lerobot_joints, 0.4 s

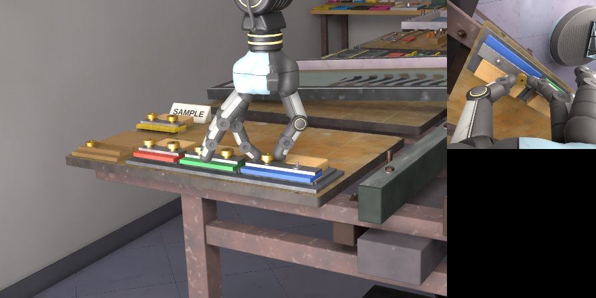R joints -36 48 -56 113 53 51 142, 649 -65 57, -2 0 -100, -98 22 2, 19, tips 0 -22 176, 30 108 169, 0 21 178, -30 108 169. Torso joints 589. Base. Camera 295 -1281 431, 21 94 -28, 97 -24 -6
{"j1.pos": -35.7, "j2.pos": 48.4, "j3.pos": -56.1, "j4.pos": 113.4, "j5.pos": 53.3, "j6.pos": 50.7, "j7.pos": 142.2, "grip.pos": 13, "thumb_x.pos": 0.0, "thumb_y.pos": -22.1, "thumb_z.pos": 176.2, "index_x.pos": 30.3, "index_y.pos": 108.3, "index_z.pos": 168.9, "middle_x.pos": 0.0, "middle_y.pos": 20.5, "middle_z.pos": 178.2, "ring_x.pos": -30.3, "ring_y.pos": 107.7, "ring_z.pos": 169.4, "t1.pos": 588.9, "forward.pos": 0.0, "left.pos": 0.0, "turn_left.pos": 0.0}

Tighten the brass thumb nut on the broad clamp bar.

{"j1.pos": -34.1, "j2.pos": 46.6, "j3.pos": -53.5, "j4.pos": 113.4, "j5.pos": 50.4, "j6.pos": 48.8, "j7.pos": 130.7, "grip.pos": 14, "thumb_x.pos": 0.0, "thumb_y.pos": -23.1, "thumb_z.pos": 176.2, "index_x.pos": 30.3, "index_y.pos": 108.3, "index_z.pos": 168.9, "middle_x.pos": 0.0, "middle_y.pos": 21.6, "middle_z.pos": 178.2, "ring_x.pos": -30.3, "ring_y.pos": 107.8, "ring_z.pos": 169.4, "t1.pos": 589.0, "forward.pos": 0.1, "left.pos": 0.0, "turn_left.pos": 0.0}
